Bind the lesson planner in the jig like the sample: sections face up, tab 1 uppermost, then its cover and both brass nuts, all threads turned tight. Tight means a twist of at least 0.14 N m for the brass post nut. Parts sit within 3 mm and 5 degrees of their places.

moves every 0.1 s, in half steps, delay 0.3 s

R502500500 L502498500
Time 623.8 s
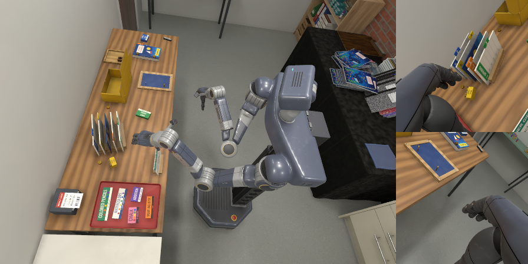C557 R539770472493600499472499596096t515488623i521606624m504606625r487607622l472604602e575753384 L470751383498600507590505456096t515512623i521394624m504394625r487393622l472396602e543755341

hold
Ri501500500r500489501l500498501
Ri502500500m501500500r500458494l502476507
Rm502500500r502436467l506446496
Rm502500500r503448447l507438468
Ri501500500r502475456l504461454
Rl502488462
Rl500500484
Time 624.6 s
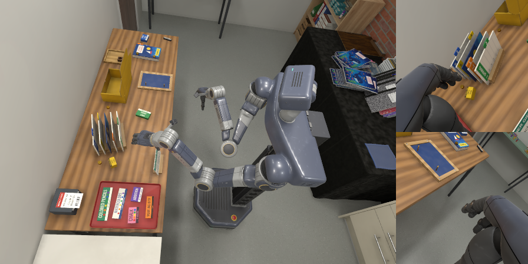C557 R539770472493600499472500596096t515488623i523605624m505606625r488564614l474578609e575753384 L470751383498600507590505456096t515512623i521394624m504394625r487393622l472396602e543755341

Rt500501500i500499500m500499500r500501495l501501494
R493500507500496502500t500509501i500488501m500491500 L511500498501500504500
R477502516497488506500t500511501i500485501m500488500 L523500498504500511500
R458508528492478509500t500515501i500487500m500488500 L539500497508500522500
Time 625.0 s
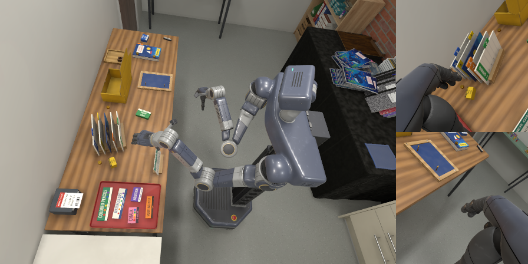C557 R539770472493600499472499596096t515488623i524605624m506606625r490539571l479539562e575753384 L470751383498600507590505456096t515512623i521394624m504394625r487393622l472396602e543755341

R439512539489470512500t500512500i500489500m500488500 L554500496511498529500
R425514549489466514500t500513500i500488500m500488500 L566500495514498535500
R416516555489462516500t500513500i500487500m500488500 L576502495515498540500
R414516557488460518500t500513500i500488500m500488500 L576502496515498540500
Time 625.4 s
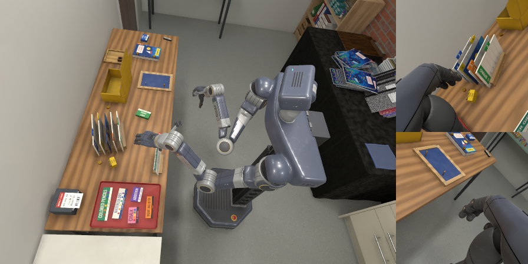C557 R533771476490599495464501593079t515499624i524591625m506595625r490540567l479539559e568753388 L474752382489599511589515456096t515512623i521394624m504394625r487393622l472396602e548761339

R416516557488458518500t500511500i500488500m500488500e433480595 L566500497514500535500
R418516553489462516500t500509500i500488500m500488500e443476593 L549500497509500526500
R423514548491466517500t500509500i500495500m500488500e457478587 L533502496507500518500
R440510537493472513500t500509500i500495500m500495500 L519502498504500509500
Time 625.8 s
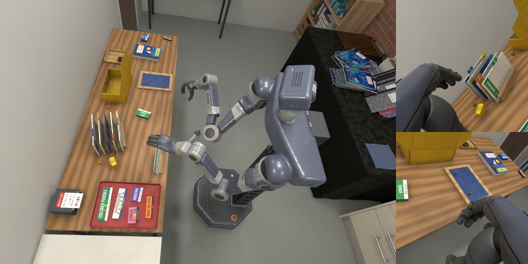C557 R515774487483597482439504579048t515515624i524576625m506580625r490540567l479539559e551752406 L488752382461590520581544461096t515512623i521394624m504394625r487393622l472396602e570777335

R459506525494480509500t500503500i500497500m500495500
R477502512497490506500t500504500m500497500
R493500503t500503499i500498499m500496499r500500499
Rt501512497i499494499m500494498r500500497l500500498
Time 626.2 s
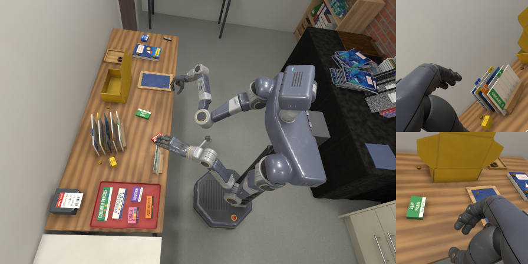C557 R499777497479593470420502560025t515526624i524566625m506567625r490540567l479539559e541747425 L495752381448582525573557464096t515512623i521394624m504394625r487393622l472396602e586782332

Rt500503499i500498499m500498499r500500499l500499500
Rt500507498i500496499m500497499r500501498l500500499
Rt499495502i501503501m500503501r500500501l500500501
Rl500500501
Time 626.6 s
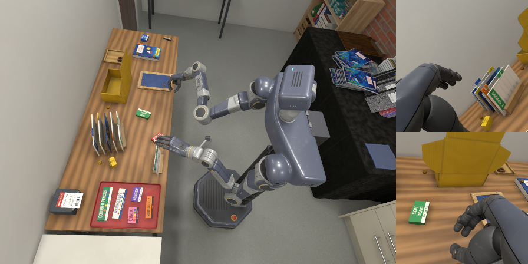C557 R496777499479592468418501557015t515532624i523562625m506562625r490540566l479539559e540746428 L495752381448582525574557464096t515512623i521394624m504394625r487393622l472396602e586782332

L504498499
R503498496
hold
hold
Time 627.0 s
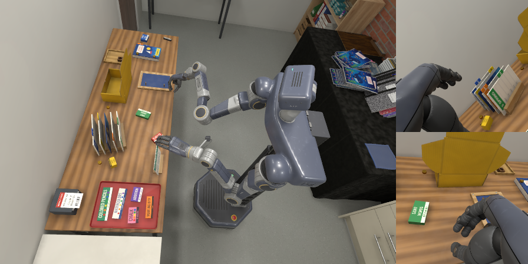C557 R496777499478592468418500557016t515532624i524562625m506563625r490540566l478539559e540746428 L495752381449582525574557464096t515512623i521394624m504394625r487393622l472396602e586782332

hold
B502498504
B506493514
B513486528
B520480542
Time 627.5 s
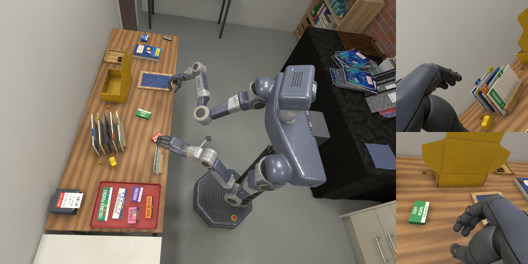C557 R496777499478592468418500557017t515531625i524563626m506563625r490540566l478539559e540746428 L495752381449582525574557464096t515512623i521394624m504394625r487393622l472396602e586782332

B526474553
R497502504 B530470562
B533467568
B535466572
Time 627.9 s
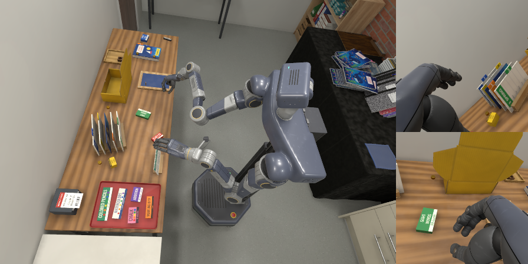C557 R483777493481592467414500550017t515531625i524563626m506563625r490540566l478539559e532746427 L491751377447582521576558470096t515512623i521394624m504394625r487393622l472396602e585782335

B535466573
B534467571
B531469566
B528473559
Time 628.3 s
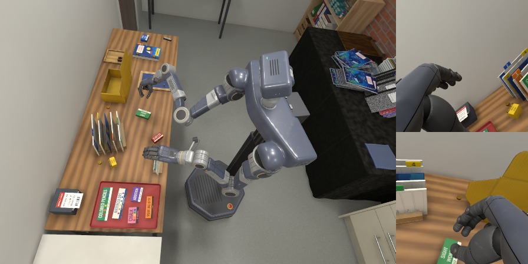C557 R448777478488592463405501532017t515531625i524563626m506563625r490540566l478539559e511746422 L480752365444582510581557486096t515512623i521394624m504394625r487393622l472396602e581782342

B523477549
B517482536
B510489523
hold
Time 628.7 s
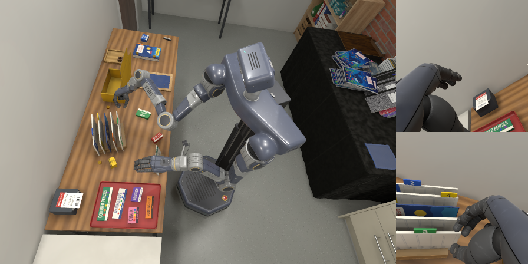C557 R419778455496592462401501512017t515531625i524563626m506564625r490540566l478539559e491746413 L472752351443582498582557502096t515512623i521394624m504394625r487393622l472396602e576782349

hold
hold
hold
hold
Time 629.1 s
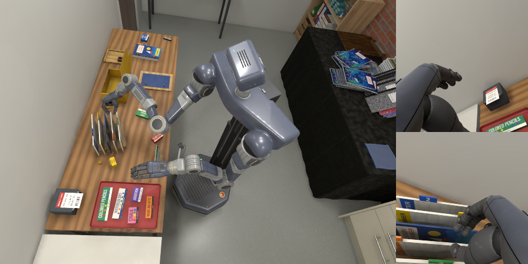C557 R409778444499592462400501504017t515531625i524563626m506564625r490540566l478539559e484746408 L470752344443582494582557509096t515512623i521394624m504394625r487393622l472396602e574782351

hold
hold
hold
L506498499
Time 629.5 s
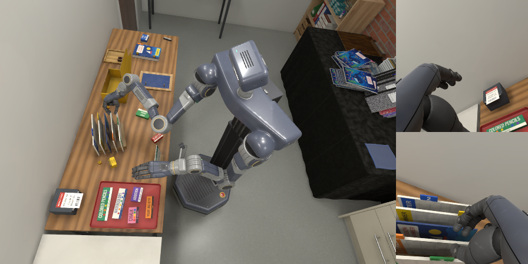C557 R410777444499592461400500505017t515531625i524563626m506564625r490540566l478539559e485746408 L471751344443582494582557509096t515512623i521394624m504394625r487393622l472396602e574782351

hold
R500498500
R486502499498494502500
R469504500493488503500
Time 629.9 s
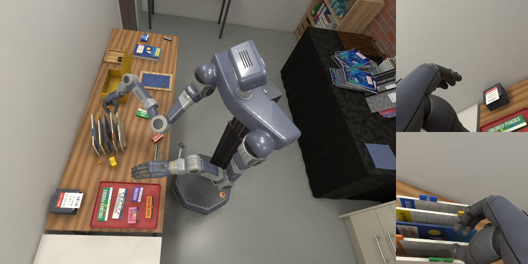C557 R410777444499592461400500505017t515531625i524563626m506564625r490540566l478539559e485746408 L471751345443582494582557509096t515512623i521394624m504394625r487393622l472396602e574782351

R451508501491480504500
R437510500489474504500
R435510500487474506500
R439508498489478506500
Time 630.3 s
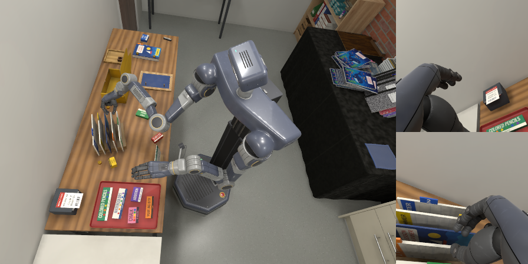C557 R406778444500591459400500500017t515531625i524563626m506564625r490540566l478539559e482745411 L471752344443582494582557509096t515512623i521394624m504394625r487393622l472396602e574782351

R453506499491482504500
R472502499493488503500
R488498498
R498498498
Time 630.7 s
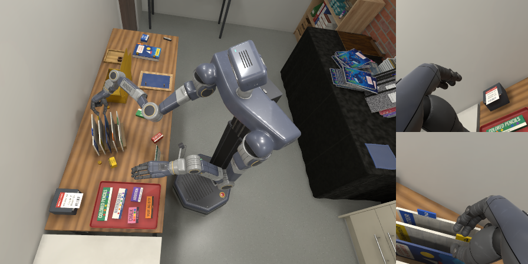C557 R392780444505588452402496481017t515531625i524563626m506564625r490540566l478539559e472741425 L471752345443582494582557509096t515512623i521394624m504394625r487393622l472396602e574782351

hold
hold
R500518502
R497536506500502502500
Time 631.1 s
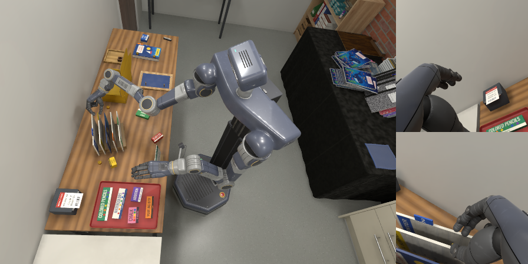C557 R388781444507586450403494476017t515531625i524563626m506564625r490540566l478539559e469739430 L471752345443582494582557509096t515512623i521394624m504394625r487393622l472396602e574782351

R499540504
R502532502e500506508
R502528500e501502506
R502522498
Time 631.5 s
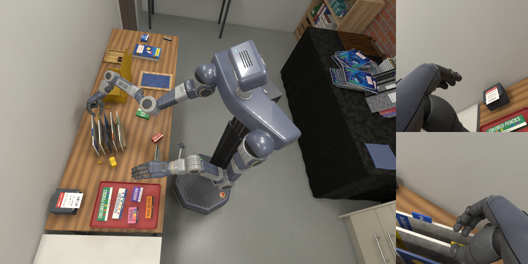C557 R387785444507586450403494477017t515531625i524563626m506564625r490540566l478539559e469740432 L471752344443582494582557509096t515512623i521394624m504394625r487393622l472396602e574782351

R504514499
hold
hold
hold
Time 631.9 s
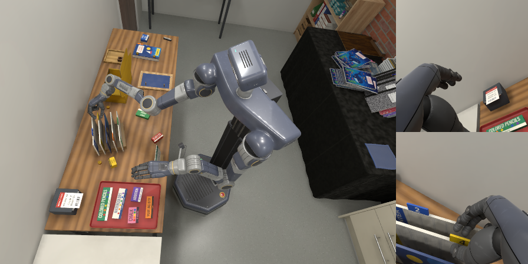C557 R387792444506586450403494477017t515531625i524563626m506564625r490540566l478539559e470742433 L471752345443582494582557509096t515512623i521394624m504394625r487393622l472396602e574782351

hold
hold
R502494498
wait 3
Rt500507500i500494500m500496500
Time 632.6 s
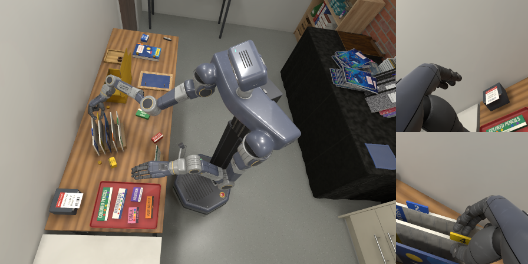C557 R387792444506586450403494477017t515531625i524563626m506564625r490540566l478539559e470742433 L471752345443582494582557509096t515512623i521394624m504394625r487393622l472396602e574782351

hold
Ri500494500m500495500
Rt500506500i500494500m500495500
Rt500505500i500494500m500496500
Rt500505499i499494499m500495500
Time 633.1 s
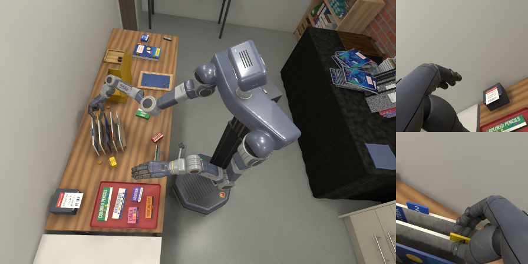C557 R387792444506586450403494477010t515535625i524559626m506561625r490540566l478539559e470742433 L471752345443582494582557509096t515512623i521394624m504394625r487393622l472396602e574782351

Rt500500499i499498499m500495500
Rm500495500
Rt501509498i499495499m500499499
Rt502522493i498491497m500496497r500501498l501501498
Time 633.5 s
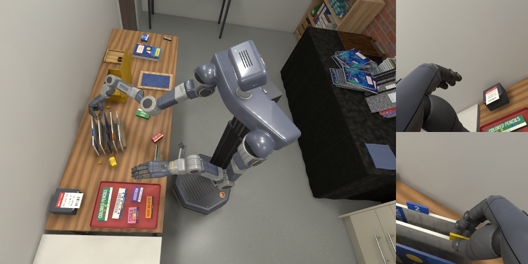C557 R387792444506586450403494477001t515539625i525554626m506556625r490540566l478539559e470742433 L471752345443582494582557509096t515512623i521394624m504394625r487393622l472396602e574782351

Rt503531487i497486495m499491494r500500497
Rt503528487i496485493m499489493l501499496
hold
Rt503526488m500489494l501498497
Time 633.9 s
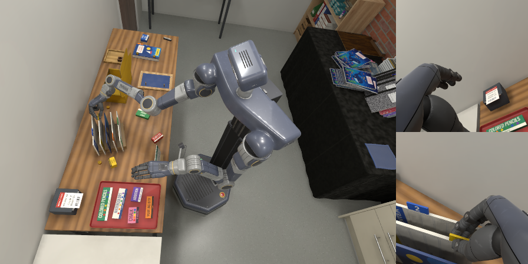C557 R387792444506586450403494477000t515539625i524553626m506554625r490540565l479539559e470742433 L471752344443582494582557509096t515512623i521394624m504394625r487393622l472396602e574782351

Ri496487495
hold
hold
hold
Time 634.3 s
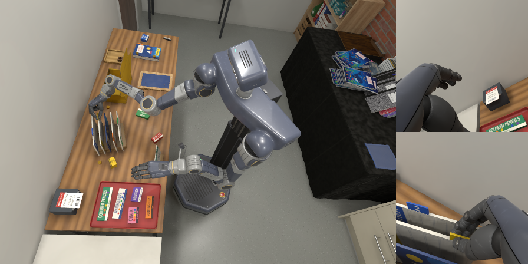C557 R387792444506586450403494477000t515541625i525553626m507554625r490540563l479538555e470742433 L471752345443582494582557509096t515512623i521394624m504394625r487393622l472396602e574782351

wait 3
Re503508505
Re510524510
Re515534517
Re518536522
Re518534524
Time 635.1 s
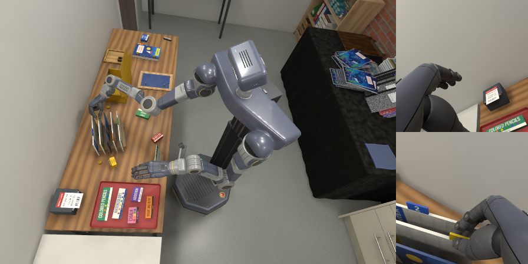C557 R387792444506586450403494477000t515541625i524554626m508554625r490540563l479537554e470742434 L471752345443582494582557509096t515512623i521394624m504394625r487393622l472396602e574782351

Re517530526
Re517528528
Re517526530
Re516524532
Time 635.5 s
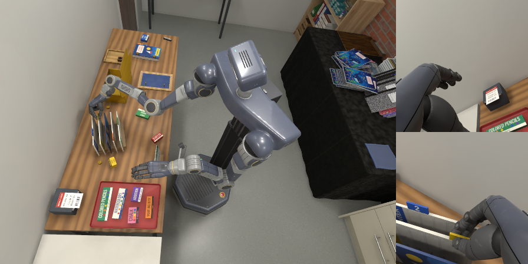C557 R387792444506586450403494477000t515541625i524554626m508554625r490540563l479537554e474750438 L471752345443582494582557509096t515512623i521394624m504394625r487393622l472396602e574782351

Re516520534
Re514516533
R504498499e514514533
Re514512535
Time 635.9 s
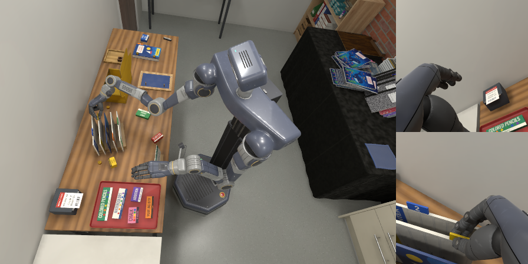C557 R387792444506586450403494477000t515541625i524554626m508554625r490540563l479537554e477756444 L471752345443582494582557509096t515512623i521394624m504394625r487393622l472396602e574782351

Re511510537
Re511508537
Re509506536
Re509502536
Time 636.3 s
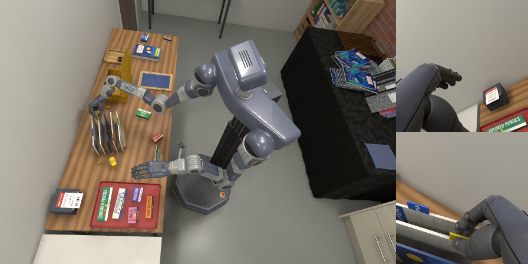C557 R387792444506586450403494477000t515541625i524554626m508554625r490540563l479537554e481759452 L471752345443582494582557509096t515512623i521394624m504394625r487393622l472396602e574781351

Re509500538
Re507498538
Re507496538
R502498498e505492538
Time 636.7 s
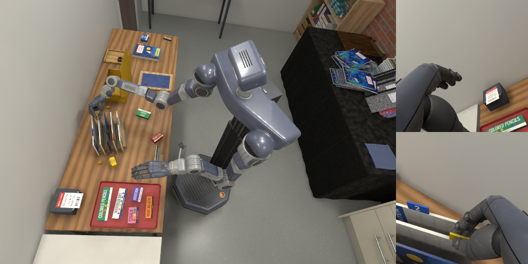C557 R387792444506586450403494477000t515541625i524554626m508554625r490540563l479537554e483761460 L471751345443582494582557509096t515512623i521394624m504394625r487393622l472396602e574782351

Re505490538
Re503488537
Re503484535
Re501482535
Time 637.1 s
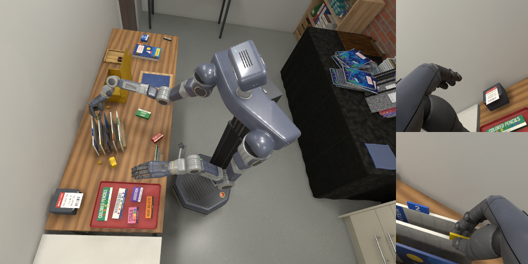C557 R387792444506586450403493477000t515541625i524554626m508554625r490540563l479537554e485760468 L471751345443582494582557509096t515512623i521394624m504394625r487393622l472396602e574782351

Re501480535
Re499480535
R504490499e499480528
R504472499e497488514
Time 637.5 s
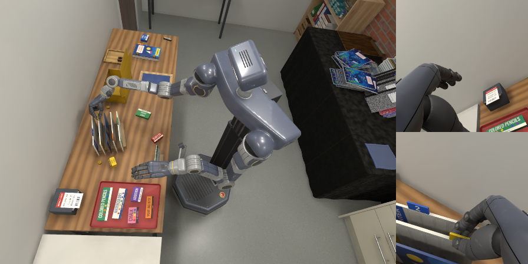C557 R387792444506586450403493477000t515541625i524554626m508554625r490540563l479537554e486757476 L471752345443582494582557509096t515512623i521394624m504394625r487393622l472396602e574781351

R502452498e495488507
R502442500e492484509
R502430500e489480512
R504414499e485472515
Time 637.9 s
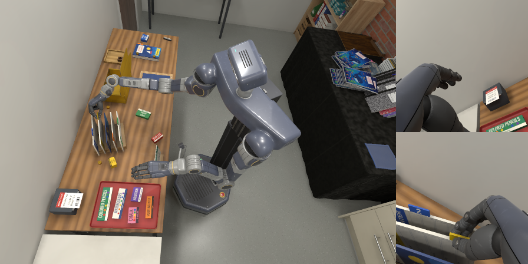C557 R387789444506586450403493477000t515541625i524554626m508554625r490540563l479537554e486754482 L471752345443582494582557509096t515512623i521394624m504394625r487393622l472396602e574782351

R502400500e482464517
R502392500e479456516
R504388499e475452513
R504386499e473446511
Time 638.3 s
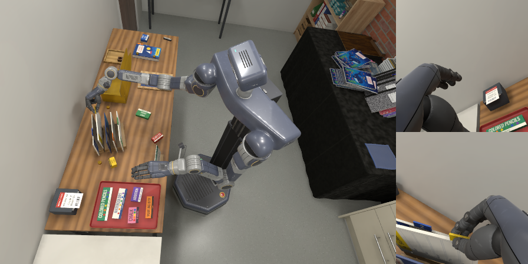C557 R387772444506587450403493477000t515541625i524554626m508554625r490540563l479537554e485750485 L471752345443582494582557509096t515512623i521394624m504394625r487393622l472396602e574782351

R506392499497502495500e476446508
R516404503492508488500e482452509
R527424505486514479500e492464511
R541448510480520468500e503480515
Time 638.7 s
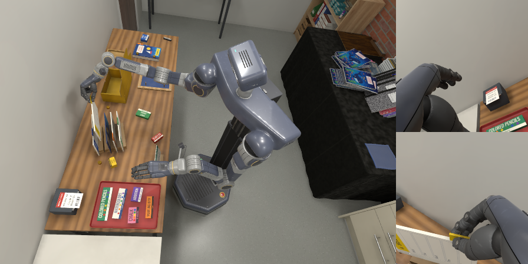C557 R387749444506586450403494477000t515541625i524554626m508554625r490540563l479537554e480740489 L471751345443582494582557509096t515512623i521394624m504394625r487393622l472396602e574782351

R549466512475524461500
R553472510474526458500
R553472510474528458500
R553472510475528459500e522498525
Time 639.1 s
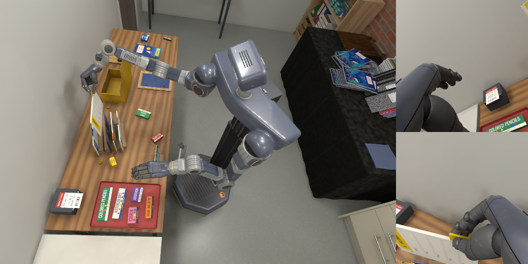C557 R394734445515578439401510489000t515541625i524554626m508554625r490540563l479537554e479732492 L471752344443582494582557509096t515512623i521394624m504394625r487393622l472396602e575781351

R555472511475526459500e522498525
R555472511474526458500e521506518
R555474509474526458500e520510514
R553474508474526458500
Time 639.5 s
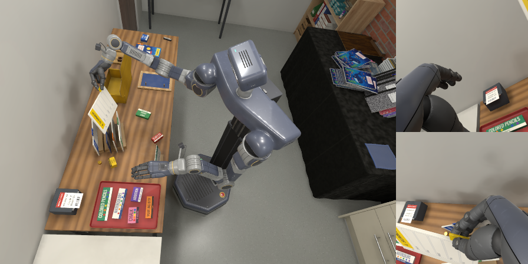C557 R405728447521559422408540505000t515541625i524554626m508554624r490540563l479537554e482733496 L471752345443582494582557509096t515512623i521394624m504394625r487393622l472396602e574782351

R551474508475526461500
R546478507478522465500
R538482505483516472500
R528486503487510481500
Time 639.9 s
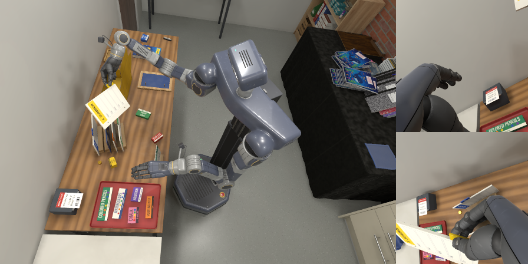C557 R416722449518535408427567511000t515540625i524554626m508554625r490540563l479537554e488735500 L471752345443582494582557509096t515512623i521394624m504394625r487393622l472396602e574781351

R518490503492506488500
hold
hold
hold
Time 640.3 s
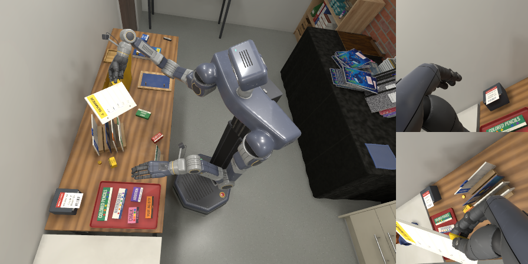C557 R423718450512522403442581511000t515540625i524554626m508554625r490540563l479537554e491738501 L471752345443582494582557509096t515512623i521394624m504394625r487393622l472396602e574781351

B499496495
B496488486
R504498503 B493477475
B490468464
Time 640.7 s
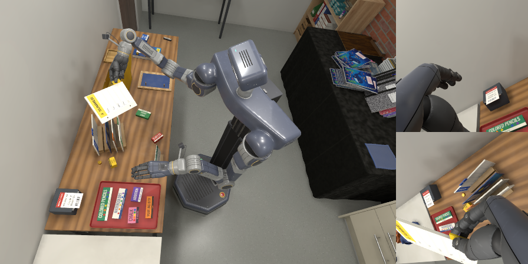C557 R423718450512521403443581510000t515540625i524554626m508554625r490540563l479537554e491738502 L471752345443582494582557509096t515512623i521394624m504394625r487393622l472396602e574781351

B487459454
B484453446
B483448441
L504498501 B482446438
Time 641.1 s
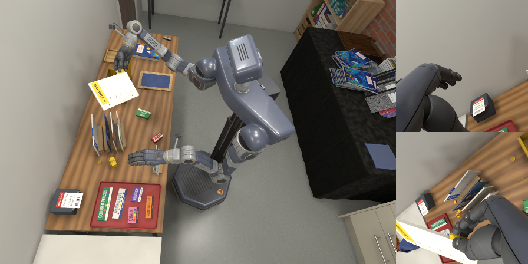C557 R425718474504522402444581516000t515540625i524554626m508554625r490540563l479537554e496738516 L463752365443582499582557502096t515512623i521394624m504394625r487393622l472396602e568781360

B481445437
B480446437
B482448440
B484452445
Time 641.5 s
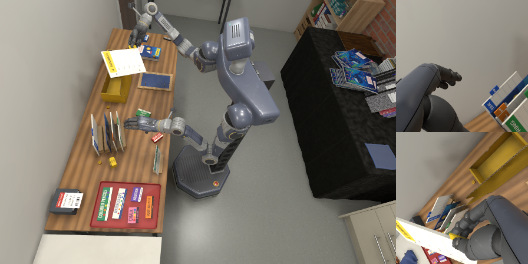C557 R435718526486521403448581525000t515540625i524554626m508554625r490540563l479537554e512738552 L453752411444582509581557486096t515512623i521394624m504394625r487393622l472396602e556781386

B486458452
B489466461
B492475471
B495485482
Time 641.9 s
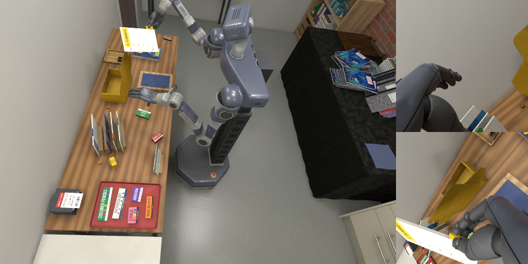C557 R454718573469521407453581534000t515540625i524554626m508554625r490540563l479537554e535738586 L451751457446582519577557472096t515512623i521394624m504394625r487393622l472396602e548781414

hold
hold
hold
hold
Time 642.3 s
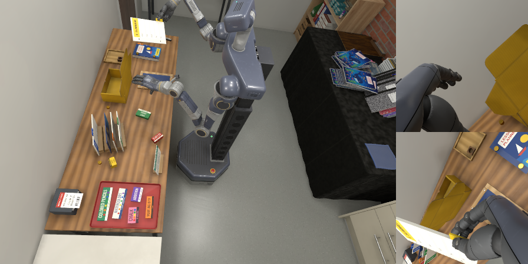C557 R465718592462521410456581538000t515540625i524554626m508554625r490540563l479537554e549738601 L453751477448582523575557466096t515512623i521394624m504394625r487393622l472396602e546781429

hold
R507500505498502502500
hold
hold
